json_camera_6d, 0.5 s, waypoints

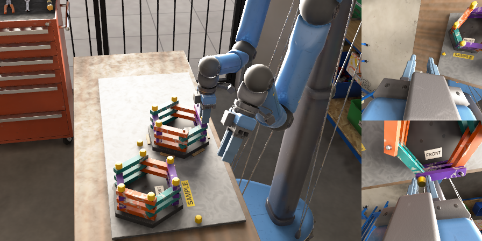R 89 -11 1632, -4 78 62, -20 -61 77, 23. L 122 94 1168, -37 91 17, -21 -26 94, 32. Base. Camera 2020, 4 -78 -62
{"right": {"position": [0.089, -0.011, 1.632], "rotation": [-0.980, 0.090, -0.179, -0.196, -0.613, 0.765], "gripper": 0.023}, "left": {"position": [0.122, 0.094, 1.168], "rotation": [-0.906, -0.312, -0.287, -0.208, -0.262, 0.942], "gripper": 0.032}, "base": [0.000, 0.000, 0.000]}

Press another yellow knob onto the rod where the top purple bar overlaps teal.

{"right": {"position": [0.090, -0.001, 1.640], "rotation": [-0.980, 0.090, -0.179, -0.196, -0.613, 0.765], "gripper": 0.000}, "left": {"position": [0.121, 0.094, 1.168], "rotation": [-0.906, -0.312, -0.287, -0.208, -0.262, 0.942], "gripper": 0.032}, "base": [0.000, 0.000, 0.000]}
